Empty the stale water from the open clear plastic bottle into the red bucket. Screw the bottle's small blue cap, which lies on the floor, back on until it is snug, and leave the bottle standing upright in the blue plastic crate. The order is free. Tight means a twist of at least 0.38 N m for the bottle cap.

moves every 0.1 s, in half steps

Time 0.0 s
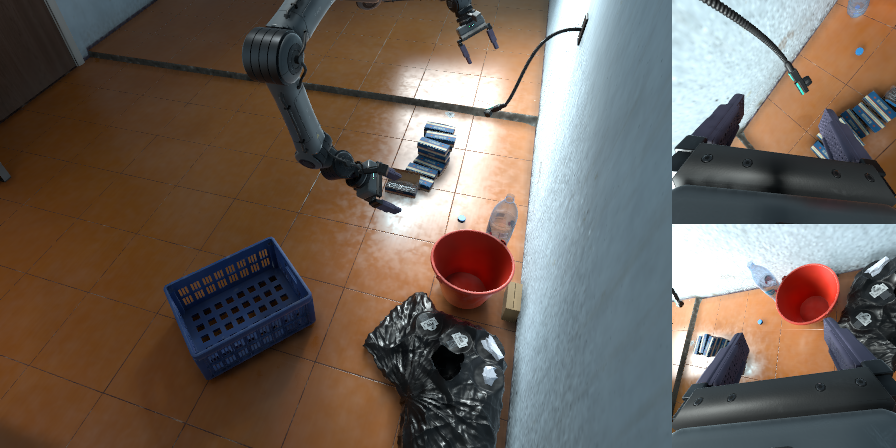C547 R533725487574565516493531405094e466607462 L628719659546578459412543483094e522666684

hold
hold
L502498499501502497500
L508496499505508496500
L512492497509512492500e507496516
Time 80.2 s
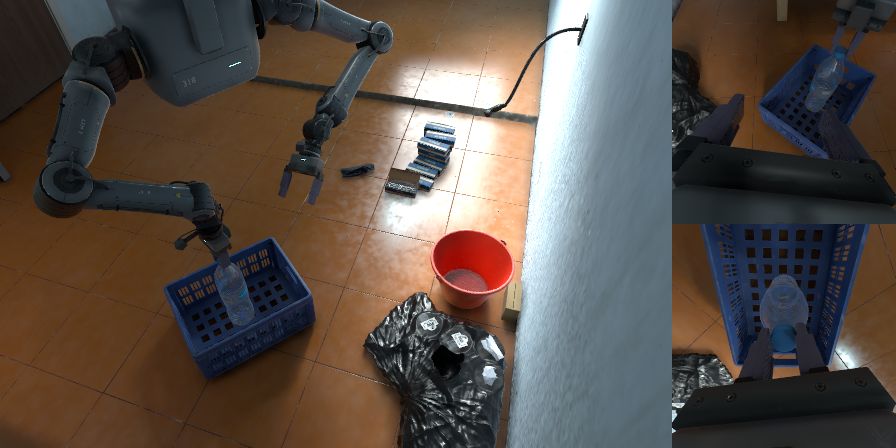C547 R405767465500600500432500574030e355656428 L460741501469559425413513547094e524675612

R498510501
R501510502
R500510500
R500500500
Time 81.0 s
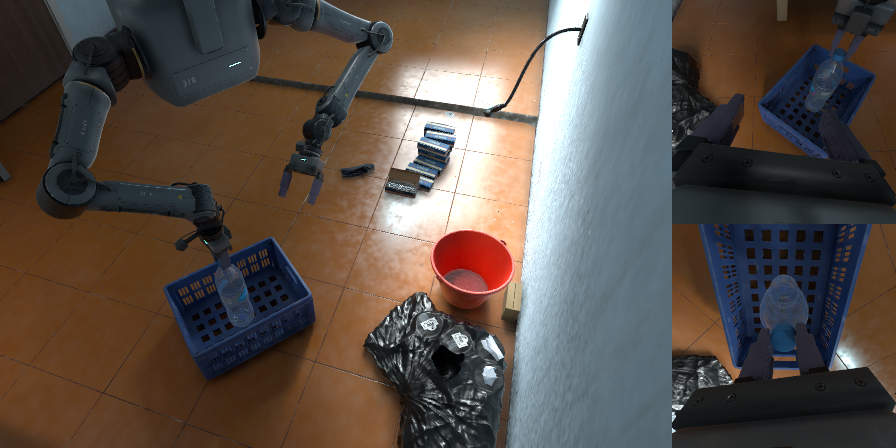C547 R405769466500600499432500574030e356657428 L460741501469559425413513547094e524675612

hold
R500500500500500500526
hold
hold
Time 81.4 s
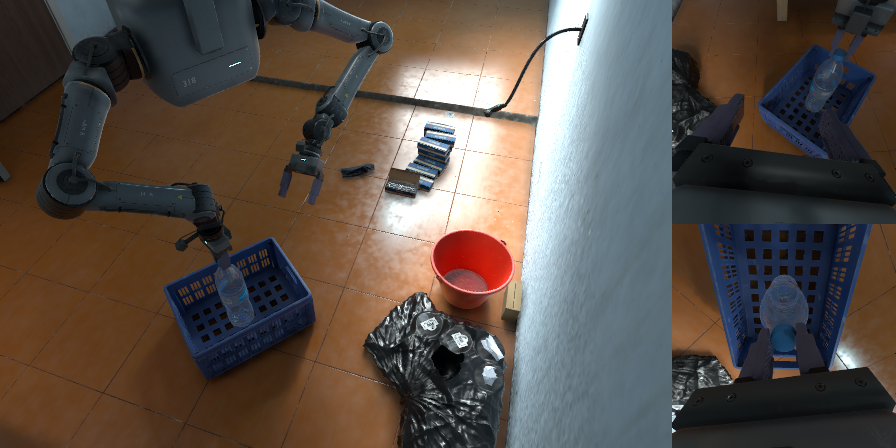C547 R405769465500600499432500574030e356657428 L460741501469559425413513547094e524675612

R502500499
hold
hold
R500500500502500499504
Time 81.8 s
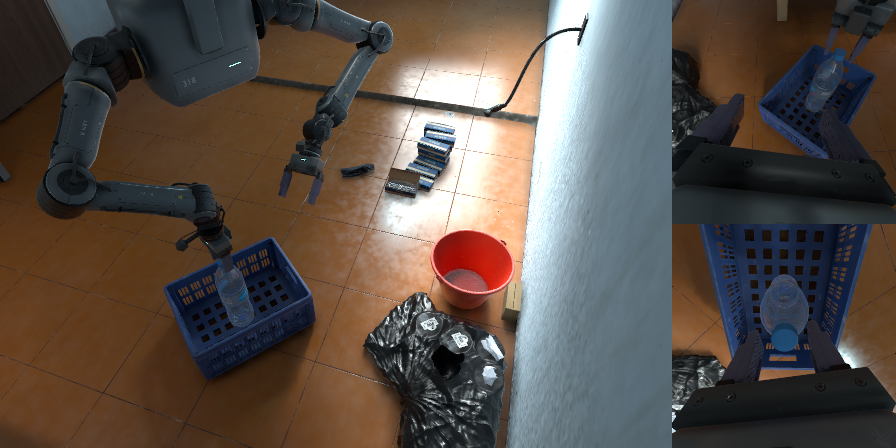C547 R405769465500600499432500574056e356657428 L460741501469559425413513547094e524675612

R500488500
R500470500500500500504
R498450501497500497500
R498434501492500492500
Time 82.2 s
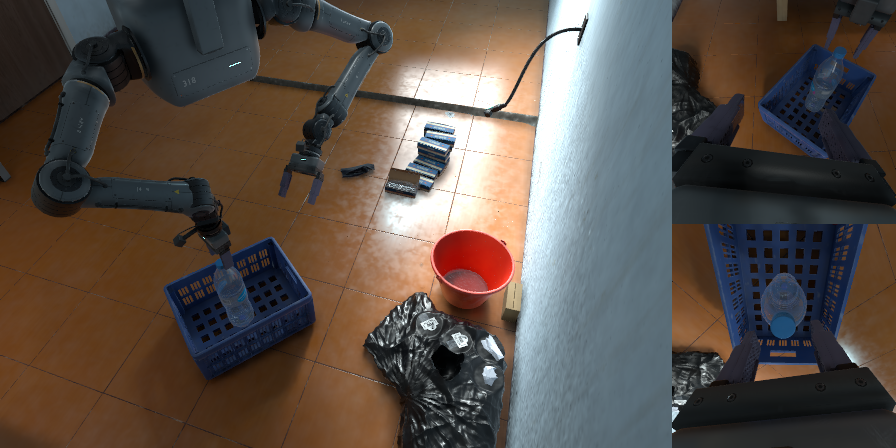C547 R405763466501600499432501574064e354654428 L460741501469559425413513547094e524675612

R495428504487500486500
R492434506484500483500e470468496
R491450508485500485500
R494466507488500488503
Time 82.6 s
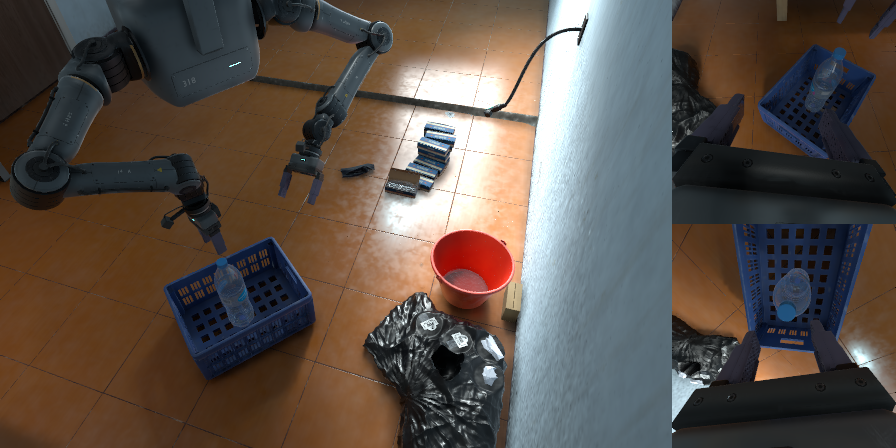C547 R403749467512599488433517573064e348647427 L460742501468559425413513547094e524675612

R499482503492500492500
R500494500
hold
hold
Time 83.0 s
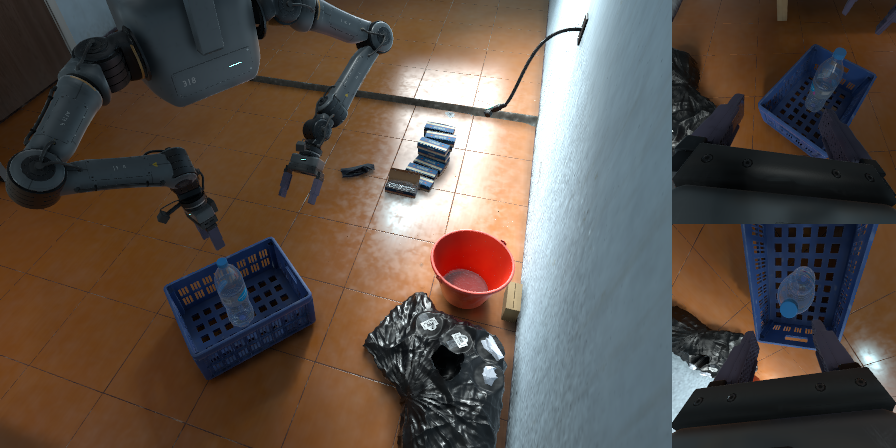C547 R403746467516598485434522572067e346647427 L460741501469559425413513547094e524675612

hold
hold
hold
hold
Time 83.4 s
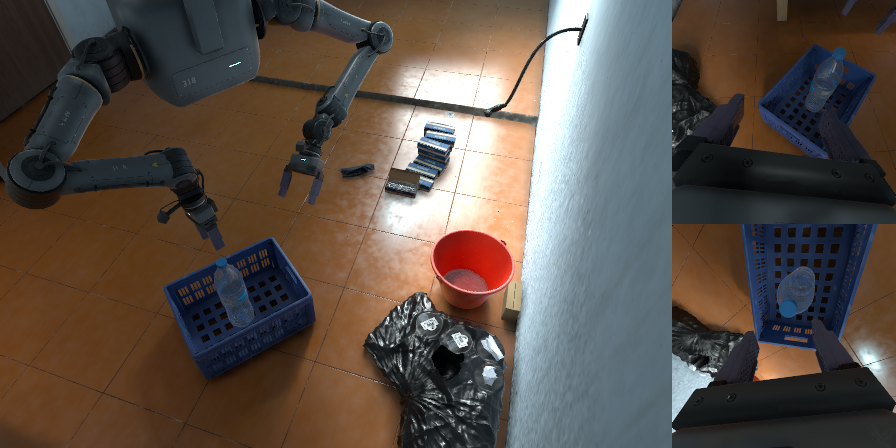C547 R403746467515598485434521572067e346647427 L460741501469559425413513547094e524675612

hold
hold
hold
hold
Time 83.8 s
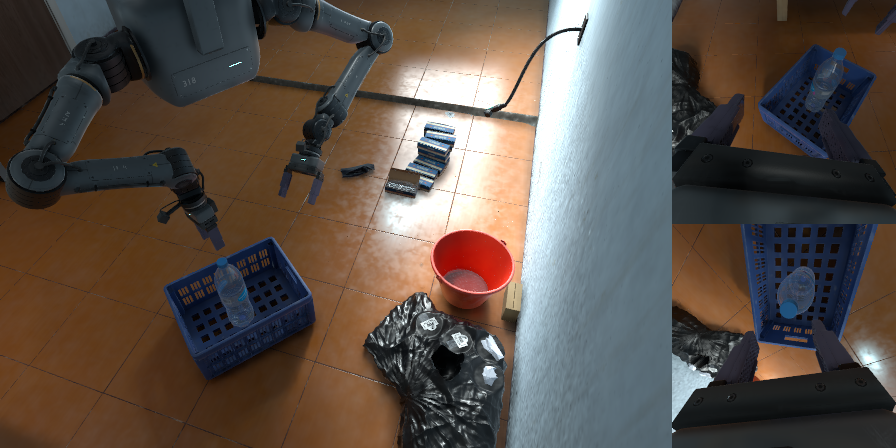C547 R403746467515598485434521572067e346647427 L460741501469559425413513547094e524675612

hold
hold
hold
hold
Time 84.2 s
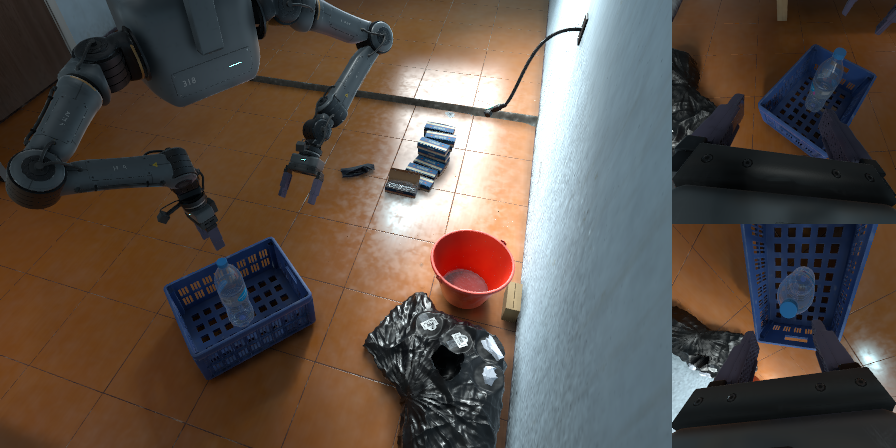C547 R403746467515598485434521572067e346647427 L460741501469559425413513547094e524675612

hold
hold
hold
hold
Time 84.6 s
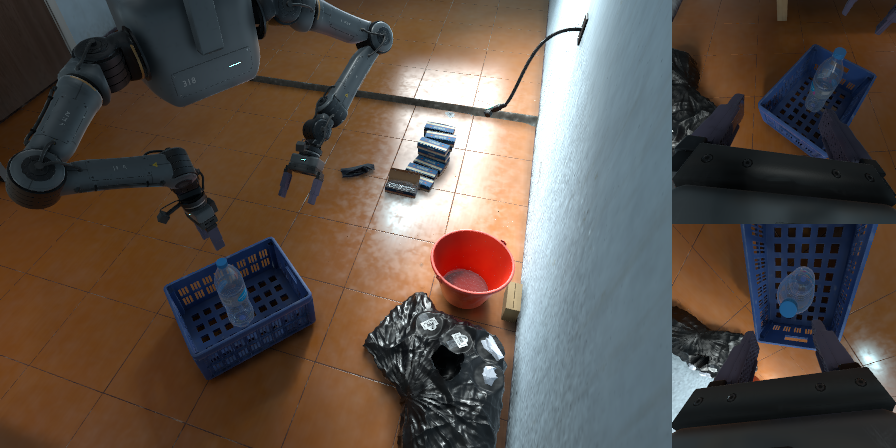C547 R403746467515598485434521572067e346647427 L460741501469559425413513547094e524675612

hold
hold
hold
hold
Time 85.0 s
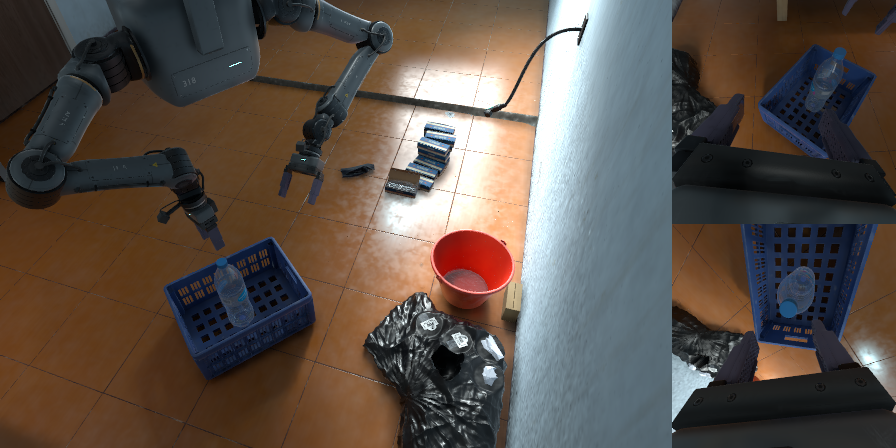C547 R403746467515598485434521572067e346647427 L460741501469559425413513547094e524675612

hold
hold
hold
hold
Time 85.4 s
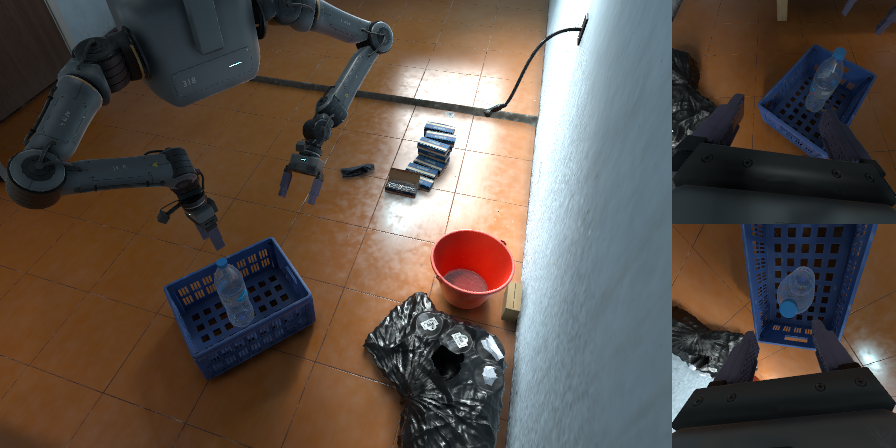C547 R403746467515598485434521572067e346647427 L460741501469559425413513547094e524675612

hold
hold
hold
hold
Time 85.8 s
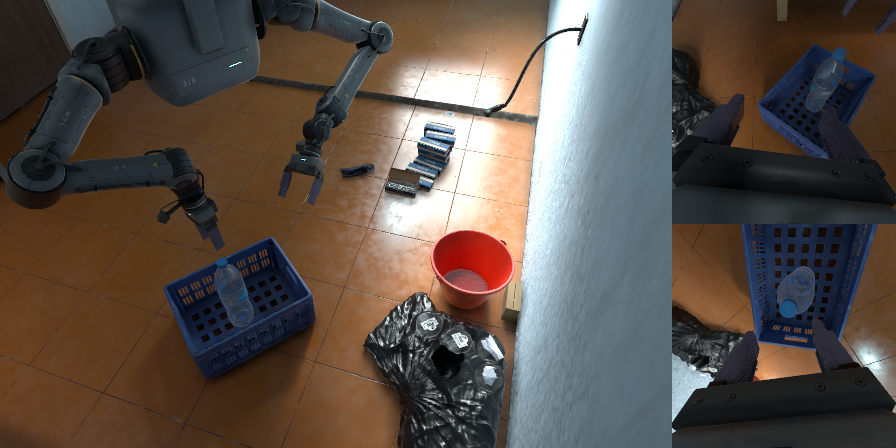C547 R403746467515598485434521572067e346647427 L460741501469559425413513547094e524675612

hold
hold
hold
hold
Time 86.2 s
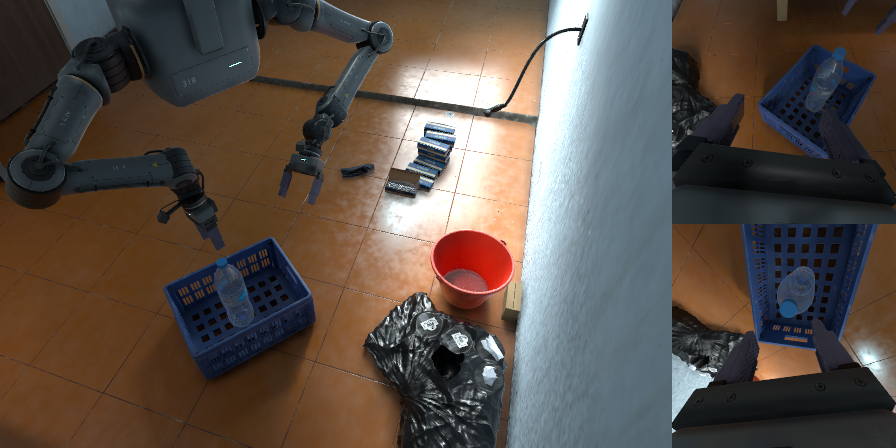C547 R403746467515598485434521572067e346647427 L460741501469559425413513547094e524675612

hold
hold
hold
hold
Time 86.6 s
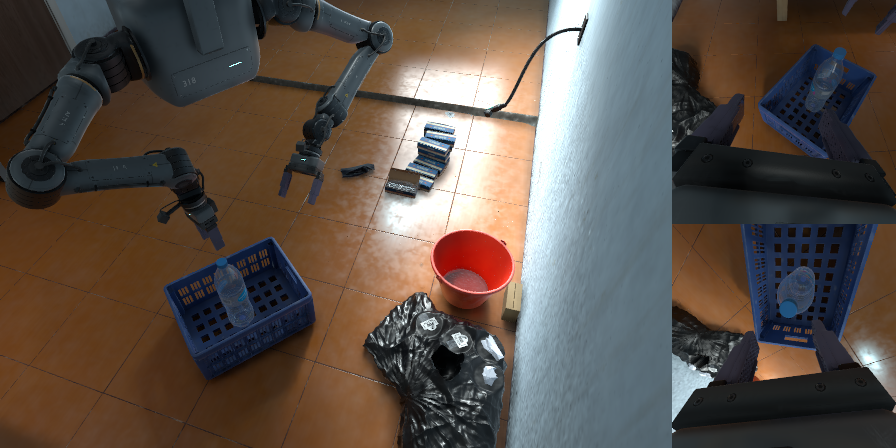C547 R403746467515598485434521572067e346647427 L460741501469559425413513547094e524675612

hold
hold
hold
hold
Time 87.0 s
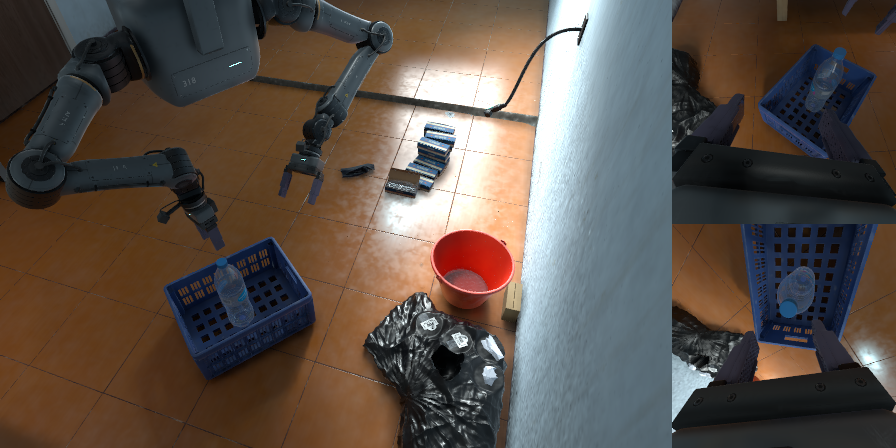C547 R403746467515598485434521572067e346647427 L460741501469559425413513547094e524675612

done
